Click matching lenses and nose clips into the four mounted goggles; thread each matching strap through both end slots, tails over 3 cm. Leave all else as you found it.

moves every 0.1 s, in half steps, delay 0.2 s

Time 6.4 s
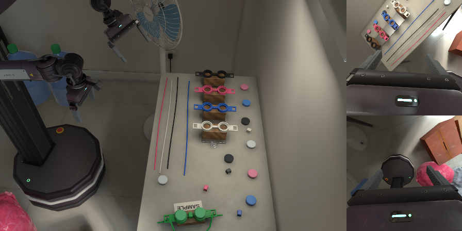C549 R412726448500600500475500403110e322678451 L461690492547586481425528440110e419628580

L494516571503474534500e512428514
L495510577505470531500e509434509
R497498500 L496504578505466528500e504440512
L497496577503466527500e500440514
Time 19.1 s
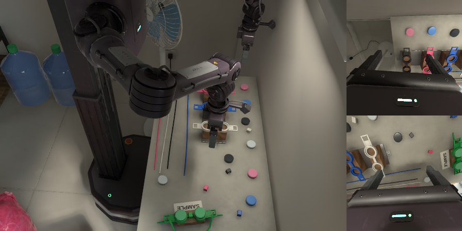C549 R532723416500600500481500402110e485624368 L573722524500600501481500402110e529623575

R497530500e503532502 L497530500e502534494
R497534500e503538502 L497532500e502538494
R497538500e503544502 L497538500e503544495
R497534500e503540502 L497534500e503540495
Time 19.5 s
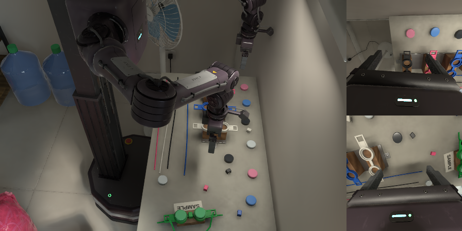C549 R532730416500600500481500402110e485632368 L573729524500600501482501402110e528631575

R498524499e502532501 L499524502e502532494
R498514499e502520501 L497514500e502520494
R497504500 Le502510497
hold
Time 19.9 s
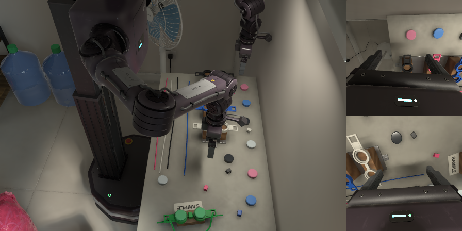C549 R532737416500600500481500402110e484639368 L573736524499600501482501402110e528638575

L497500500
hold
hold
R477500491500496500460 L499500477500502500460
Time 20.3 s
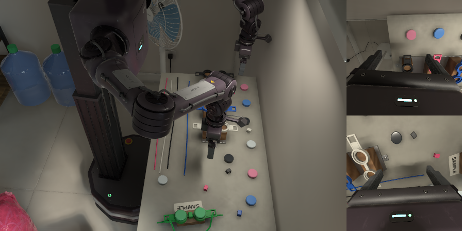C549 R532737416500600500481500402110e484639368 L573736524500600501482501402110e528638575

R452500478500492500460 L499500450500502500460
R432500464500488500460 L498500427500504500460
R418500457500486500500 L498500413500506500500
R414500456500484500500 L498502406500506500500e527504421
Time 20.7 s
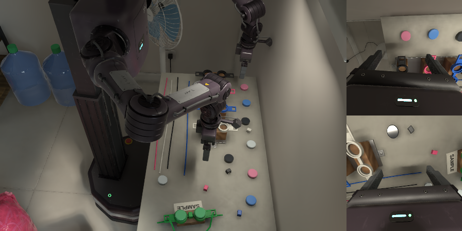C549 R521737411500600500489500401109e476640363 L574736512499600501479500402106e532639568

R411502459500484500460 L498502406498504499460e523502416
R411506459500484500463 L499502408500504497466
R413512460500484500500 L500502407498506499500
R419530462500482500500 L500510410498506499500
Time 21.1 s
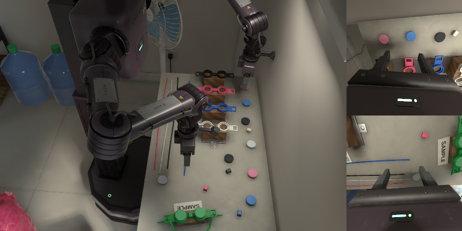C549 R502738401501600500501500400051e453644355 L574737491500600501475501403050e537639551

R427548468499480502500 L501516412498506499500
R446564476499482502500 L499534418500506500500
R466574483500486500500 L501550430500506500500
R481568492500490500500 L501568450498506499500e488540428
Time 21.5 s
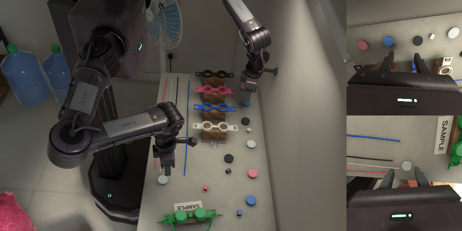C549 R487750394500600500515500401050e433651355 L574743471499600501471500404050e537645532

R493550500500494500500 L500576468498506499500e486548444
R498524503 L499564487498504499500e488546465
R499504504498500499500 L496546499498502499500e492532480
L498522503
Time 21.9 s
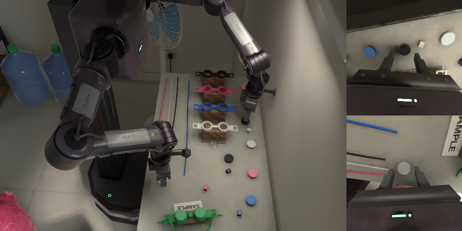C549 R486760393500600500519500402050e435652355 L574758464499600500468500405050e535654520

L498506503
L498500503
hold
R500498500
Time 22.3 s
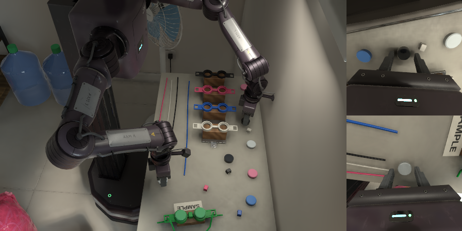C549 R486760393500600500519500402050e436651355 L574760465500600500467500406050e535656519

hold
L498496503
L497496505
L497496505
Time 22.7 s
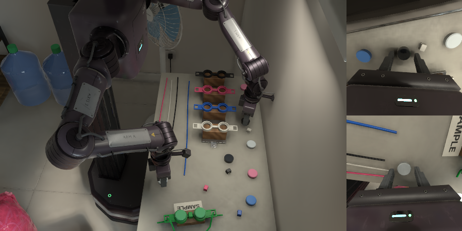C549 R486759393500600500518500402050e435651355 L574760465500600500467500406050e535656519

hold
hold
hold
R499506502
R499512502
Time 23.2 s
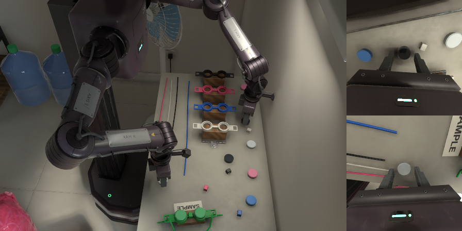C549 R486759393500600500518500402050e435651355 L574759465500600500467500406050e535656520

R499514502
R497512500
R499506502
hold
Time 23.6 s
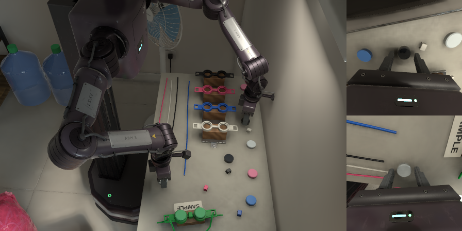C549 R486763393500600500518500402050e438652354 L574759465500600500467500406050e535656519

hold
R499498502500498500460
R499498502500498500460
R499498502500500500460
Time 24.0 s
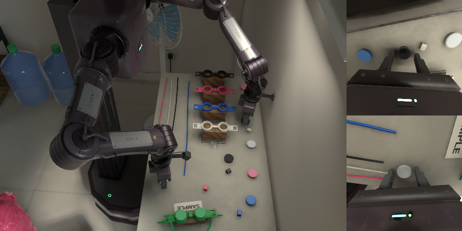C549 R486763393500600500519500402050e438652354 L574759465500600500467500406050e535656520

R498498503500502500460
R496498502500500500490
R497498500500500500490
R499498502500500500490
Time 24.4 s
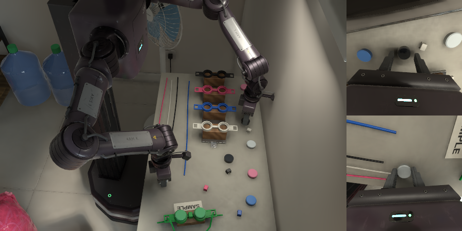C549 R486763393500600500519500402035e438652354 L574759465500600500467500406050e535656520

hold
hold
hold
hold
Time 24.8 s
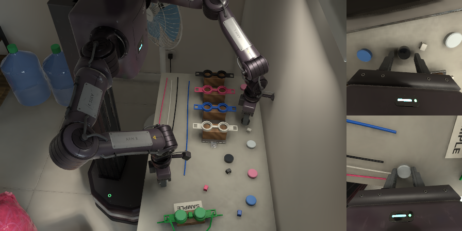C549 R486763393500600500519500402035e438652354 L574759465500600500467500406050e535656520

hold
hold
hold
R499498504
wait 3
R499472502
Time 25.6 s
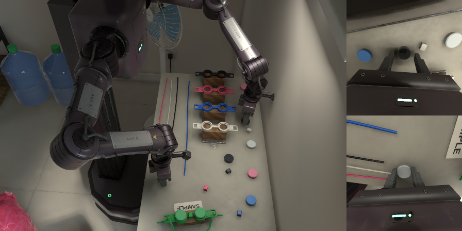C549 R487763394500600500519500402035e438652354 L574759465500600500467500406050e535656520

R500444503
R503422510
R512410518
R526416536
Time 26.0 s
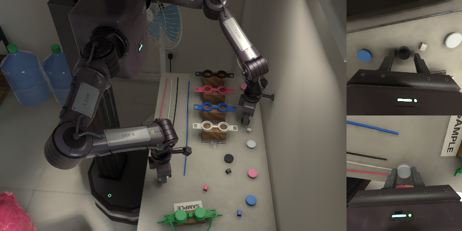C549 R487750395500600500519500402036e433651355 L574759465500600500467500406050e535656520

R541428553
R553450567
R559472576500500500490
R562488578500500500490
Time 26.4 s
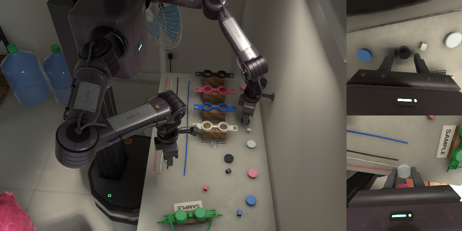C549 R497736407500600500519500402035e447647354 L574759465500600500467500406050e535656519

R563494581500500500490
R560498582e619482547
R560500582e610472559
R563500581e600476566
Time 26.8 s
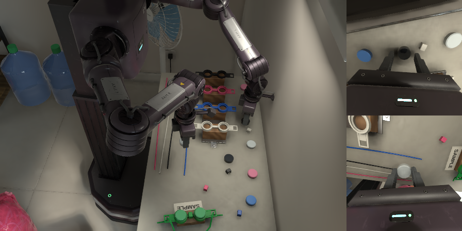C549 R510735422499600500519500402035e476642362 L574759465500600500467500406050e535656520

R564502579e590492571
R561510577e578506570
R554520573e566514566
R537530551e544520548
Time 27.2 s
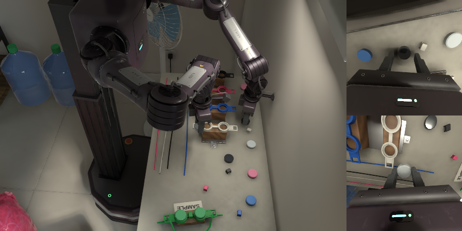C549 R524737439499600500519500402035e496640378 L574759465500600500467500406050e535656519

R519536525e525522530
R506522509
hold
R497498500
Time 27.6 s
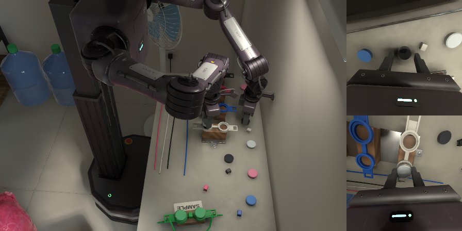C549 R530743447500600500519500402035e503643385 L574759465500600500467500406050e535656520

hold
R499500502
R497502500
R497504500
R497508500
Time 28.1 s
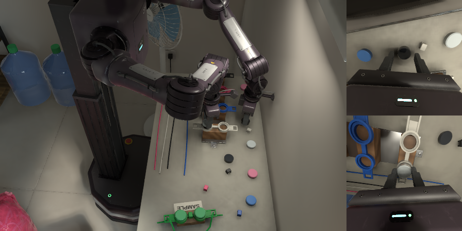C549 R530743447500600500519500402035e503644385 L574759465500600500467500406050e535656520

R497510500
R497512500
R499514502
R499516502
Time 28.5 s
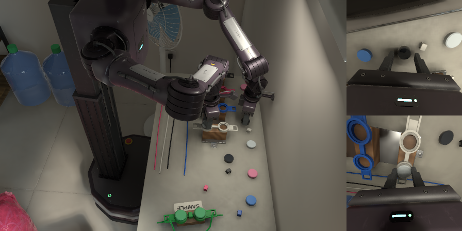C549 R530746446500600500519500402035e503645385 L574759465500600500467500406050e535656520

R499522502
R499524502500500500500
hold
hold
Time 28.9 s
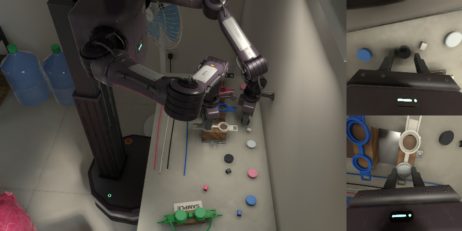C549 R530746446500600500519500402035e503645386 L573759465500600500467500406050e535656519

R498514503
R498508503
R498502503
R498498503
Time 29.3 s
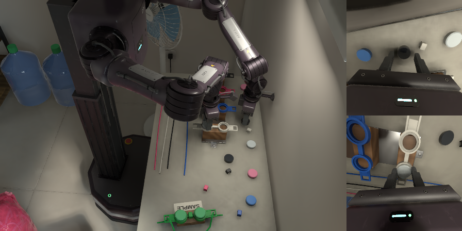C549 R530746446500600500519500402035e503645386 L574760465500600500467500406050e535656519

R498496503
hold
hold
L495506504
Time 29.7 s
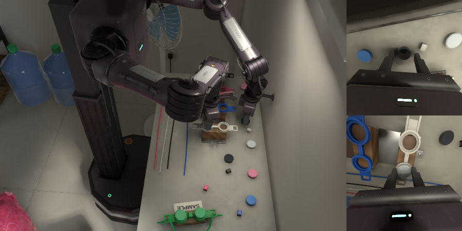C549 R530746446500600500519500402035e503645385 L574759465500600500467500406050e535656520

L495512504
L498514503
L499512502
hold
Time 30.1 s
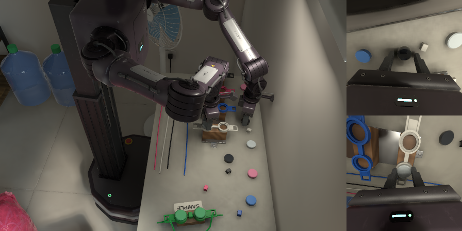C549 R530746446500600500519500402035e503645385 L574762465500600500467500406050e535657519

hold
R498496503500500500512 L497498505500500500460
L497498505500500500460
L498498503500500500460
hold
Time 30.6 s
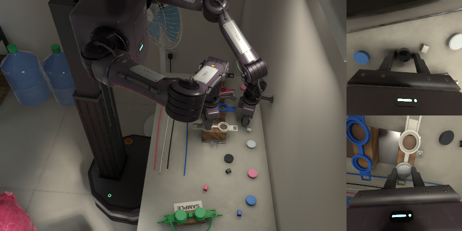C549 R530746446500600500519500402039e503645385 L574763465500600500467500406050e534658519

L496500502500500500460
L496500502500500500464
hold
hold
